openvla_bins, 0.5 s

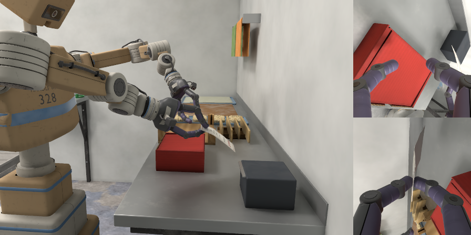R 74 26 820, 88 30 37, -40 89 22, 0, tips 0 -6 146, 0 7 146. L 58 -6 1028, 42 83 -36, 47 -54 -70, 38, tips 0 28 146, 0 -27 146. Base. Camera 343, 0 -98 -21

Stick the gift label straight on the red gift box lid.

81 115 201 128 128 128 0 128 128 128 128 128 128 128 129 128 128 128 128 77 128 128 128 128 128 128 128 128 128
